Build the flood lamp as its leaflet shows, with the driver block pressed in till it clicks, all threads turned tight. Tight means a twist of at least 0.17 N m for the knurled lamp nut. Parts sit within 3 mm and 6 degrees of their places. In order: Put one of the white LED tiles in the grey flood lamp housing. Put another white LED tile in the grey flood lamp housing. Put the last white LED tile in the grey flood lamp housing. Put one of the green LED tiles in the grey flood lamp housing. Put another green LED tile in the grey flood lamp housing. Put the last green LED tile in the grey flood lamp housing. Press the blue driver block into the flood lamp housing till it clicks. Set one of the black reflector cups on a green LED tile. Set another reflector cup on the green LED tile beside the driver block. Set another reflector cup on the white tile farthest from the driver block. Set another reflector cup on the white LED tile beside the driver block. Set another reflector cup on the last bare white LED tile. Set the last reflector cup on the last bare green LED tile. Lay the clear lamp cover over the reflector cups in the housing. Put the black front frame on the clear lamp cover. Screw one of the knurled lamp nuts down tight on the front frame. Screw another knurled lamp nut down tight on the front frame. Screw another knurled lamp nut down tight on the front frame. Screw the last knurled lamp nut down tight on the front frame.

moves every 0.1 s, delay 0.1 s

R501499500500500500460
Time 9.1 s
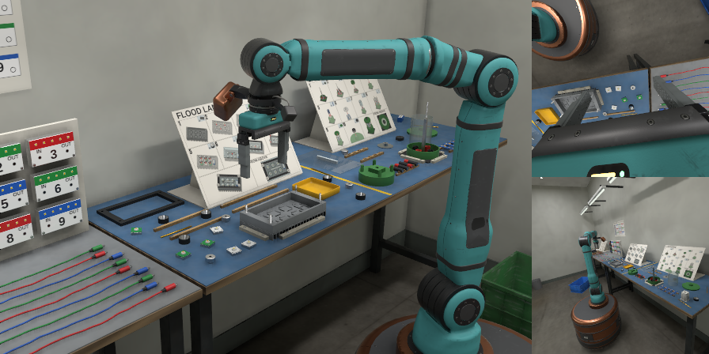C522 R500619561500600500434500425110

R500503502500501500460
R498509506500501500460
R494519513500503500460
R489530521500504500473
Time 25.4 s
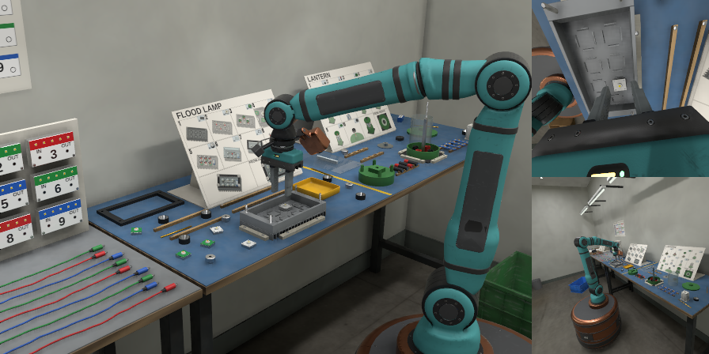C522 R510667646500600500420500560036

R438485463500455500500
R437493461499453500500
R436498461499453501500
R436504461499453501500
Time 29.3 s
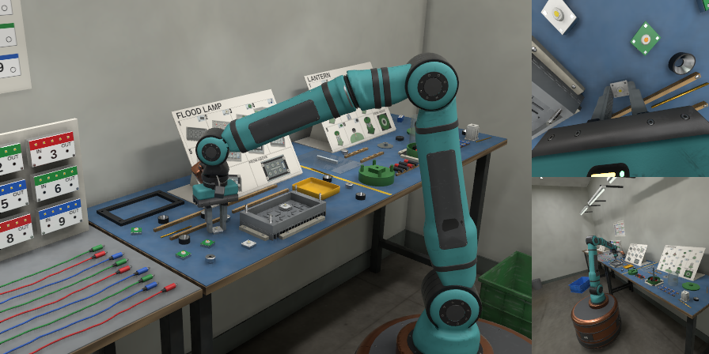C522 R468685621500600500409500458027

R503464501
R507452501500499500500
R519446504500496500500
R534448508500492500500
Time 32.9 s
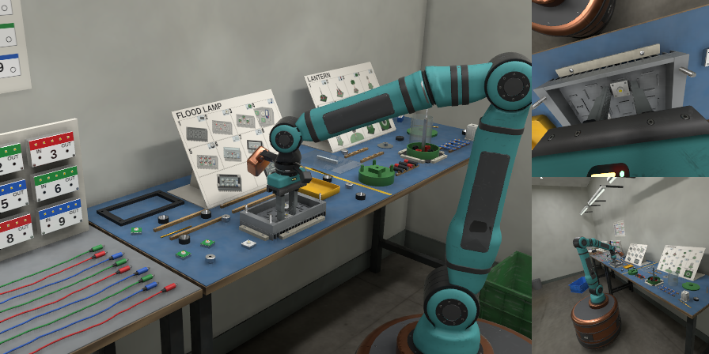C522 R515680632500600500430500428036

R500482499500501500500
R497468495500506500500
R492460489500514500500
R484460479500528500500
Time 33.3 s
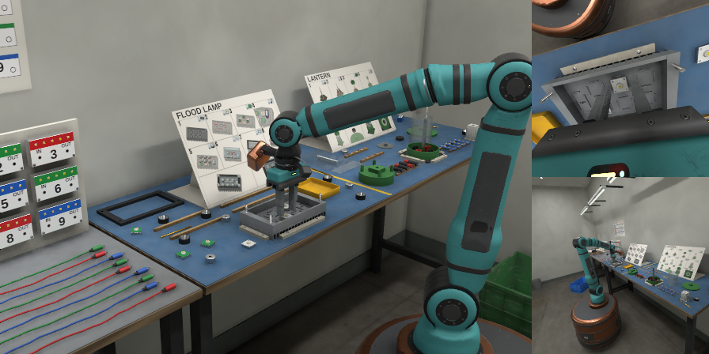C522 R515675631500600500428500430036

R476466469500542500500
R470475461500552500500
R467483457500557500500
R467489456500558500500
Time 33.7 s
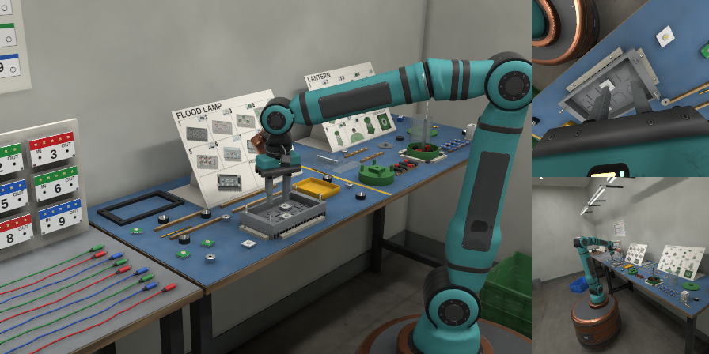C522 R507665623500600500406500466036

R467494456500559500500
R467502456499559500500
R468509458499557500500
R473522464499548500500
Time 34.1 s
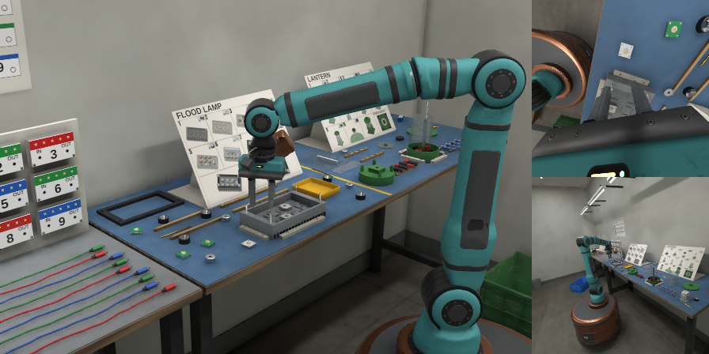C522 R497663609500600500404500528036

R479532473499536500500
R488534483500522500500
R494530492
R499518497
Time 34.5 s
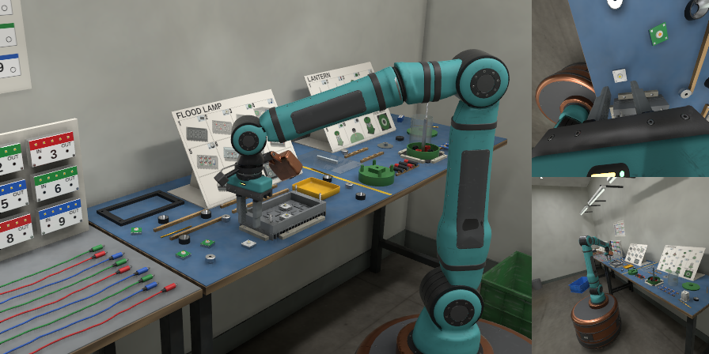C522 R490672601500600500421500562036

R501509499
hold
hold
hold
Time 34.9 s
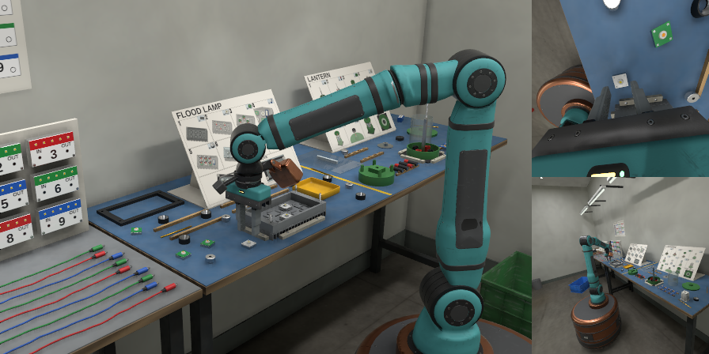C522 R490676600500600500423500563036

hold
R501505501499501500504
R502511501
R502518501
R502522501
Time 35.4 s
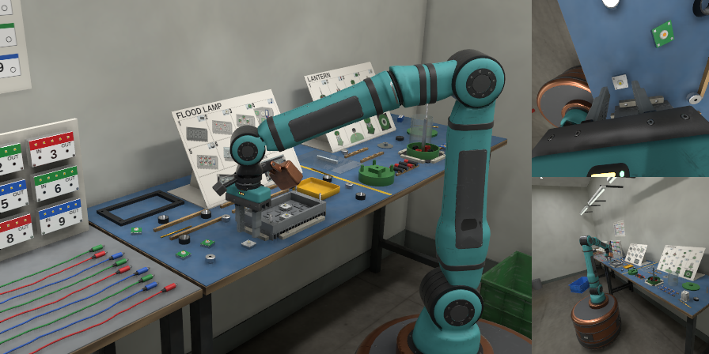C522 R490678601500600500423500564040

R501521500
R501517500
hold
hold
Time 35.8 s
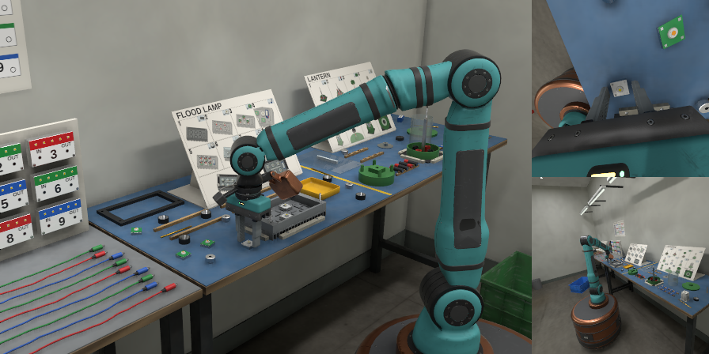C522 R490684601500600499423501564040

hold
hold
R501499500500500501460
hold
hold
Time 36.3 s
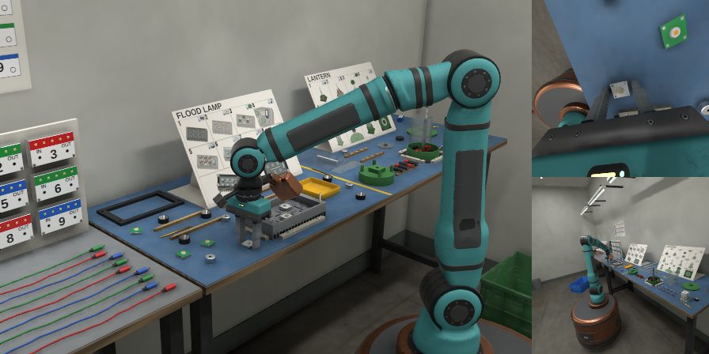C522 R490685601500600499423501564039

hold
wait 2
R501490501
R501479501
R502461502
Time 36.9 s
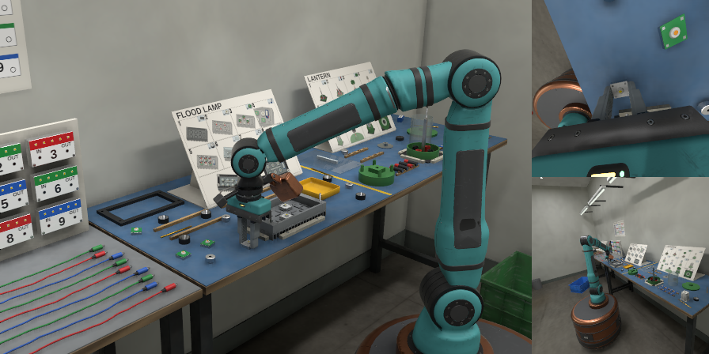C522 R490685601500600499423500564027

R503448506
R507444521500501500500
R511451538500503500500
R516468555500504500500
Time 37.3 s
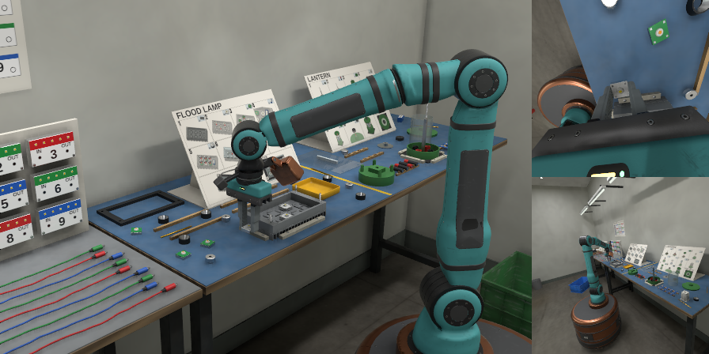C522 R491672602500600500423500564027

R518487565501505500500
R519504567501505500500
R518516562501505500500
R514522545
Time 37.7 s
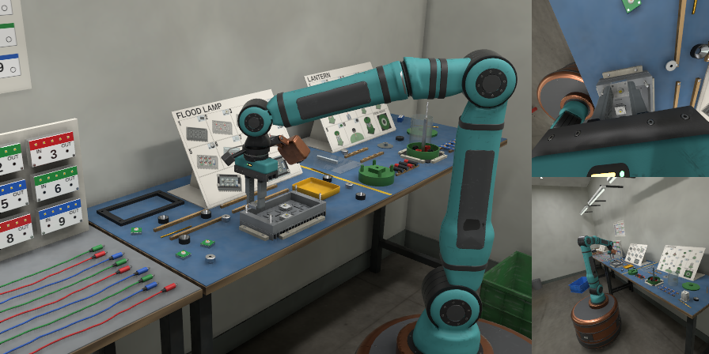C522 R495665620500600499426500567027

R509524527
R504518512
hold
R501504501
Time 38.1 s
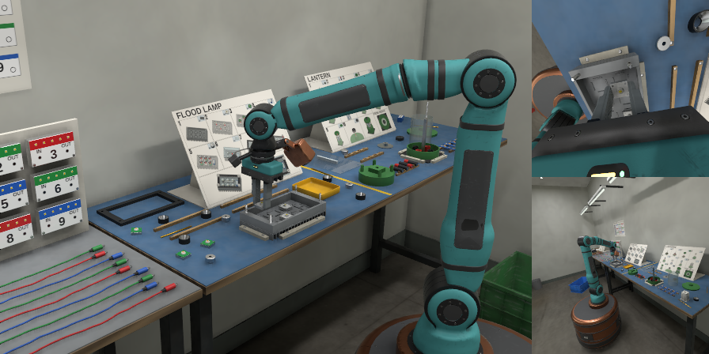C522 R498672631499600499428500569027

hold
hold
hold
R501505500
R501512500501500500500
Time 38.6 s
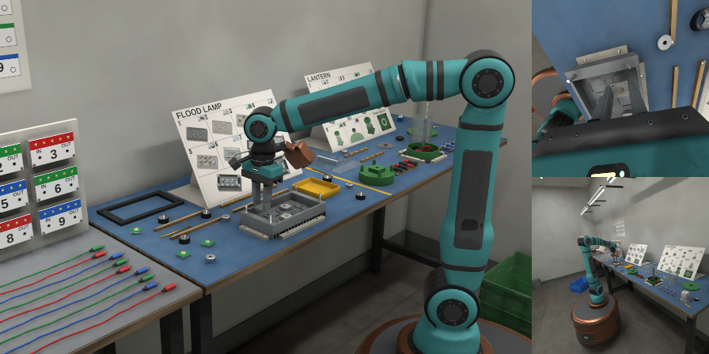C522 R498673631500600500428500570027

R501516500
R501516500
R501513500
R501510500
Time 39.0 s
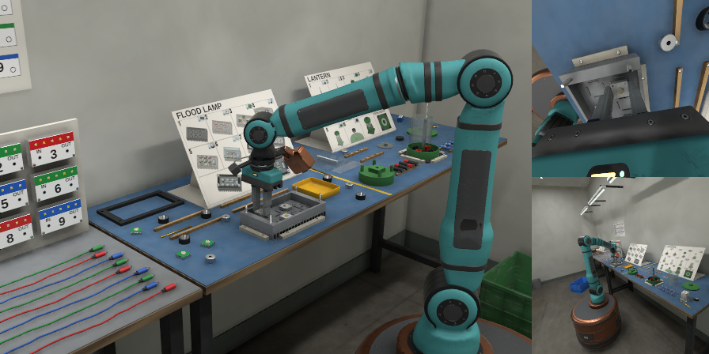C522 R498677632500600501428499570027

hold
R501502500
hold
hold
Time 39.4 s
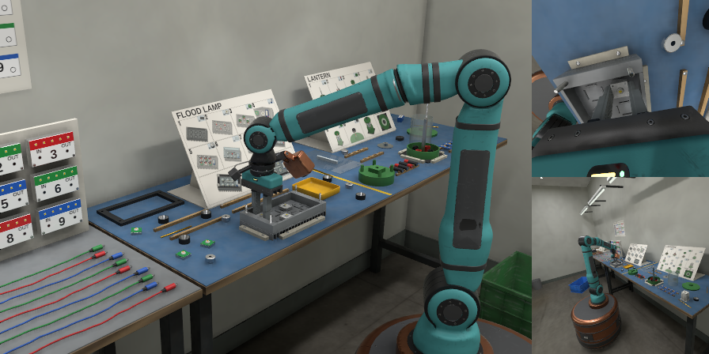C522 R498680632500600501428499570027

R501499500500500500510
R501499500500500500509
hold
hold
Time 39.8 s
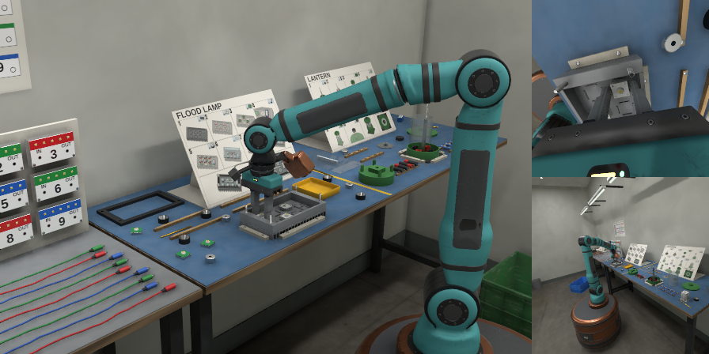C522 R498680632500600501428499570036

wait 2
R501489500
R500478500
R493462499500497500500
R482453497500494500500
R463456494500487500500
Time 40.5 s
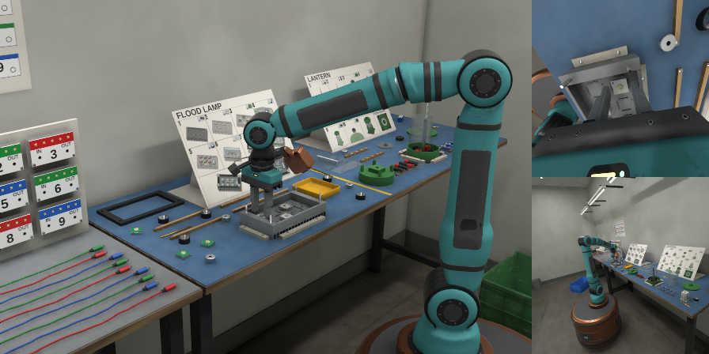C522 R498676632500600501428499569036

R446465491499482500500
R432478489499478500500
R425488488499476500500
R423494487500475500500
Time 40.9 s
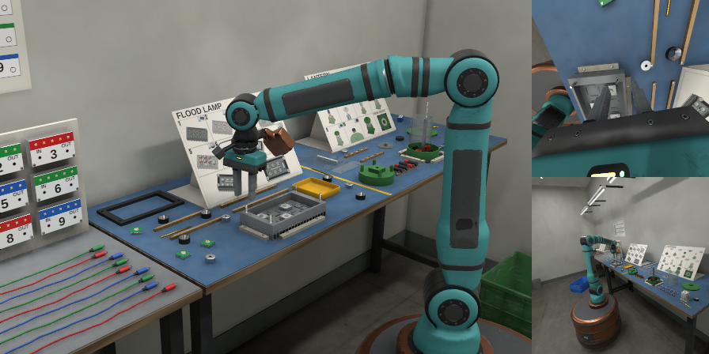C522 R484664630500600500418500557036

R422498487500475501500
R422499487500475501500
R422499488499475501500
R422500487499474501500
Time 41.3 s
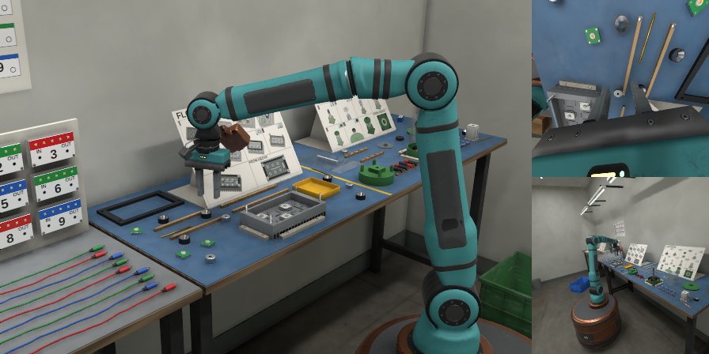C522 R460662626500600500406500534036

R422501488499474501500
R423504488500475501500
R424509488500476501500
R433520489500478501500
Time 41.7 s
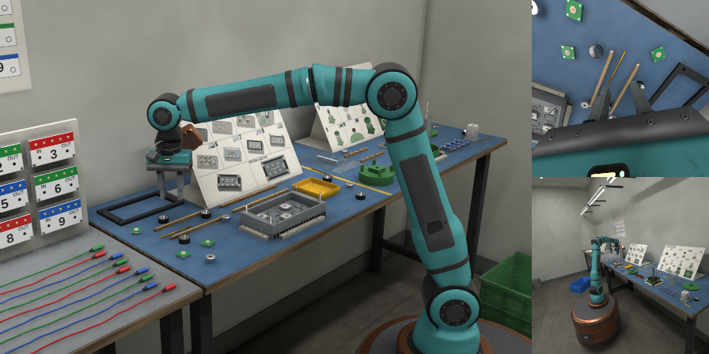C522 R436663622501600500400501507036

R444530491500482501500
R464534494500488501500
R481531497
R493521499
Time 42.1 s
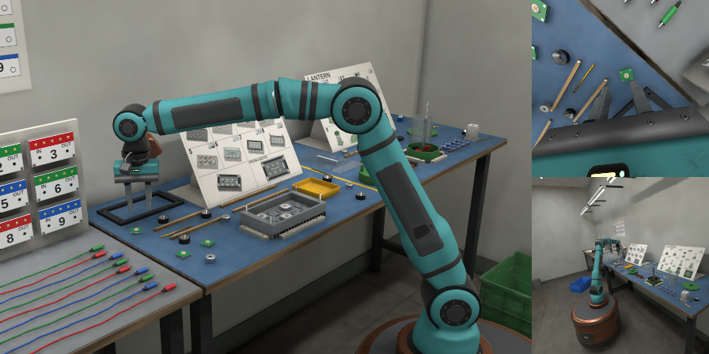C522 R417671619501600500401501485036

hold
hold
hold
hold
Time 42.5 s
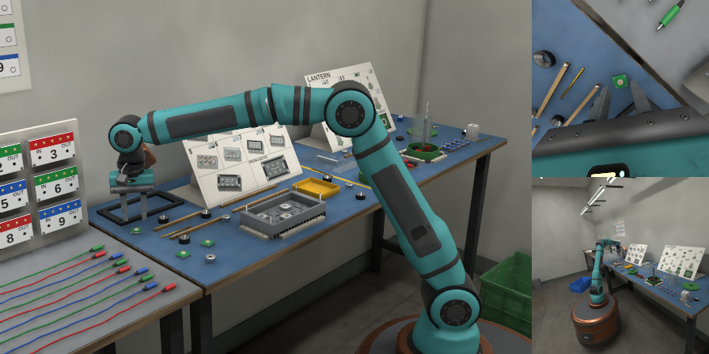C522 R415676619500600500401500483036

hold
R502504500500500500504
R502510501
R502518501
R501521502
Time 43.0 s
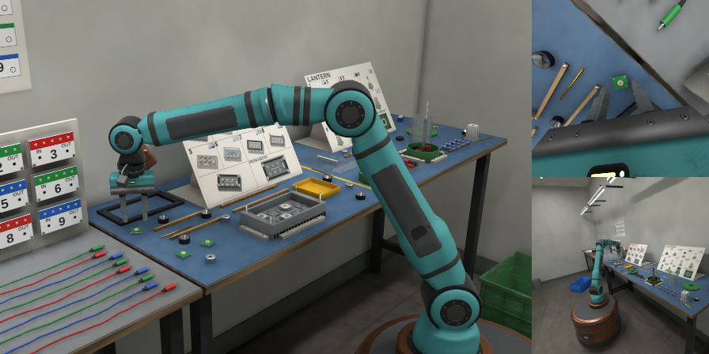C522 R415677619500600500401500484040

R501520501
R501515501
R501509500
hold
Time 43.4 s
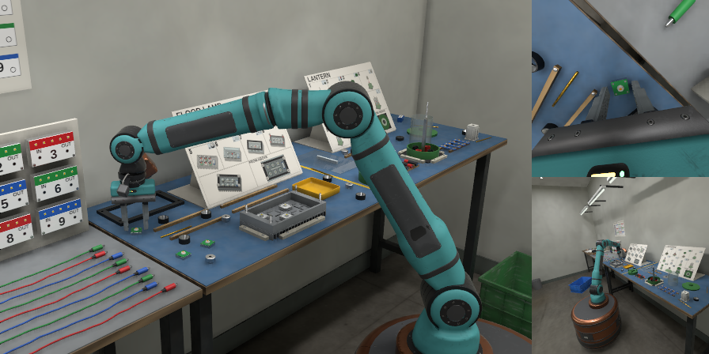C522 R415684619500600500401500484040

hold
hold
hold
R501499500500500500460
hold
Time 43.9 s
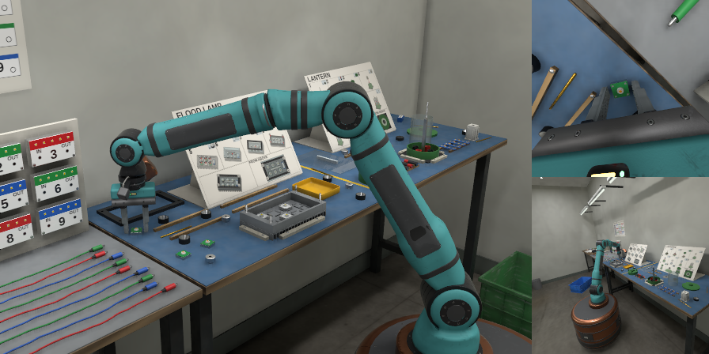C522 R415685619500600500401500484040

hold
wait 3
R501489500
R502479500
R504461501500499500500
